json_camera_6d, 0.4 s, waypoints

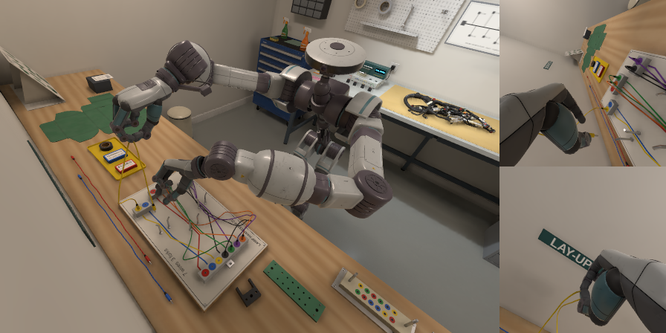R -302 -65 570, -39 85 36, -57 8 -82, 0, tips 23 50 134, 28 64 136, 9 56 78. L -275 89 713, -58 79 21, 71 61 -36, 10, tips 22 -36 153, 23 -80 155, 9 -54 93. Base. Camera 777, 11 -73 -67
{"right": {"position": [-0.302, -0.065, 0.570], "rotation": [0.722, 0.522, -0.454, -0.572, 0.083, -0.816], "gripper": 0.000, "thumb": [0.023, 0.050, 0.134], "index": [0.028, 0.064, 0.136], "middle": [0.009, 0.056, 0.078]}, "left": {"position": [-0.275, 0.089, 0.713], "rotation": [0.411, 0.061, 0.910, 0.706, 0.610, -0.359], "gripper": 0.010, "thumb": [0.022, -0.036, 0.153], "index": [0.023, -0.080, 0.155], "middle": [0.009, -0.054, 0.093]}, "base": [0.000, 0.000, 0.000]}

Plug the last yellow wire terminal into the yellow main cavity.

{"right": {"position": [-0.303, -0.065, 0.571], "rotation": [0.725, 0.518, -0.453, -0.573, 0.090, -0.815], "gripper": 0.000, "thumb": [0.028, 0.073, 0.120], "index": [0.032, 0.044, 0.121], "middle": [0.009, 0.056, 0.078]}, "left": {"position": [-0.298, 0.114, 0.705], "rotation": [0.407, 0.060, 0.911, 0.706, 0.613, -0.355], "gripper": 0.010, "thumb": [0.022, -0.036, 0.153], "index": [0.023, -0.080, 0.154], "middle": [0.009, -0.054, 0.092]}, "base": [0.000, 0.000, 0.000]}
